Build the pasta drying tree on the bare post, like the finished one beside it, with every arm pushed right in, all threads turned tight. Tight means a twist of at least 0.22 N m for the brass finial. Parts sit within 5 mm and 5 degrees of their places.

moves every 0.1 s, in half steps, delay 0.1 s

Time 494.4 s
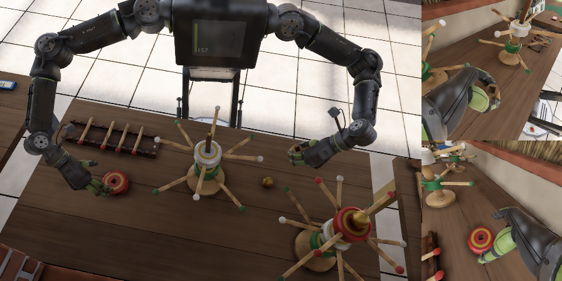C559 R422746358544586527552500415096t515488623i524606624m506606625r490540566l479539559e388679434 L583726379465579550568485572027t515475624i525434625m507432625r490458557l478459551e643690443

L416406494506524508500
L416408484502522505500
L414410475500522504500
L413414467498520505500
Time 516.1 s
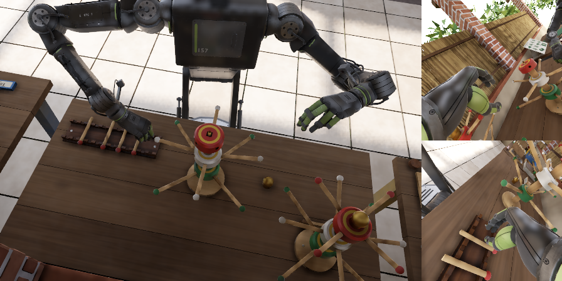C559 R449752404495600501598505482014t515532625i524561625m506562625r490540566l479539559e382668454 L578675368444573461568568528048t515485625i524422625m506422625r490460566l478461559e635707444

R480514505
R476520504501498502500
R481526502
R490528502500500500500
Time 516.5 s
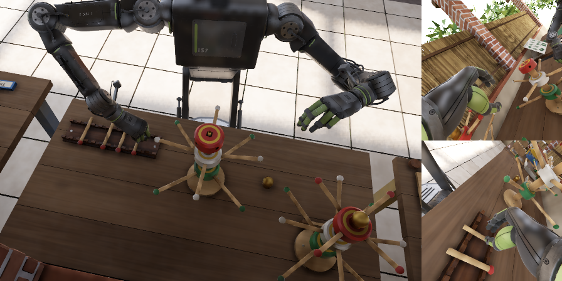C559 R445755405495600502598505482014t515532625i524561625m506562625r490540566l479539559e382668455 L578675368444573461568568528048t515485625i524422625m506422625r490460566l478461559e635707444

R496526502
R500524500
R502520499
R500512500
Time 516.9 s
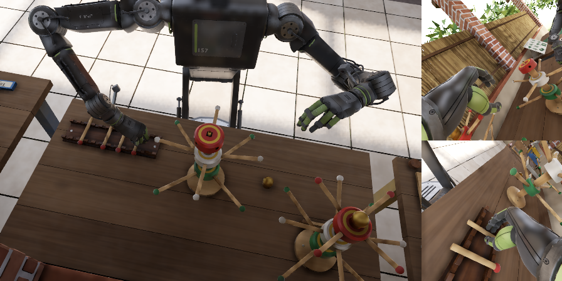C559 R444760405495600502598505482014t515532625i524561625m506562625r490540566l479539559e382670453 L578675368444573461568568528048t515485625i524422625m506422625r490460566l478461559e635707444

hold
hold
Rt500507500i500496501m500495500
hold
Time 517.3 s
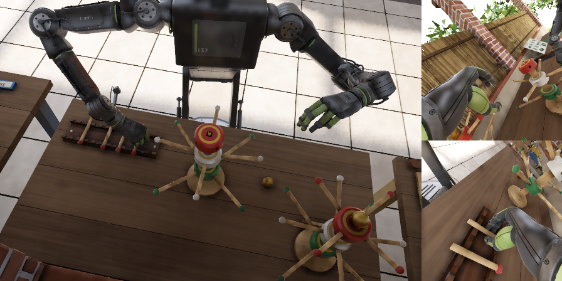C559 R444762405495600502598505482014t515533625i524561625m506561625r490540566l479539559e382670453 L578675368444573461568568528048t515485625i524422625m506422625r490460566l478461559e635707444

Rt500507500i500494500m500494500
Rt501505499i499497499m500498499
Rt501510496i498495497m500496497r500500498l500500499
Rt502515494i498494497m500494496r500500497l500500497
